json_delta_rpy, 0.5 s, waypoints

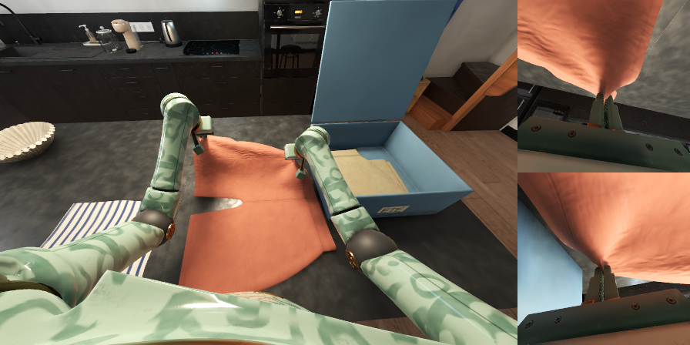R 616 -43 93, 56 14 -82, -24 97 0, 4. L 587 307 176, 59 15 -80, -25 97 -1, 4. Base. Head 10 50. Camera 108 13 579, 63 11 -77, 17 -99 0

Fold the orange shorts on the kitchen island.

{"right": {"position": {"x": -3.6, "y": -0.6, "z": 5.4}, "rotation": {"roll": 0.1, "pitch": -0.7, "yaw": 0.0}, "grip": 0.03}, "left": {"position": {"x": -12.9, "y": -3.1, "z": 15.0}, "rotation": {"roll": 0.2, "pitch": -1.0, "yaw": 0.0}, "grip": 0.00}}
